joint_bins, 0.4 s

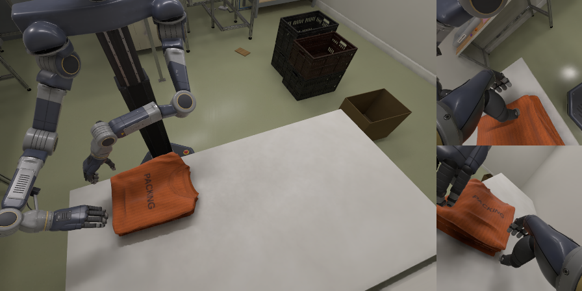R joints 51 52 -44 47 84 -97 -96, 518 -329 962, 5 24 -97, 18 95 24, 57, tips 15 11 124, 21 83 125, 4 83 125, -13 83 122, -28 86 110. L joints -23 59 -70 64 62 -62 -17, 334 -260 963, 2 10 -99, 10 99 10, 57, tips 15 -11 124, 21 -83 125, 4 -83 125, -13 -84 122, -28 -85 109. Torso joints 697. Base. Camera 941 -35 1748, -52 26 -81, 47 88 -1

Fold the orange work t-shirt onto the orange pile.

142 123 127 161 123 121 149 170 128 126 128 128 130 128 128 130 128 128 130 128 128 130 128 164 122 121 178 121 117 148 170 128 130 128 128 126 128 128 126 128 128 126 128 128 126 128 127 128 128 128
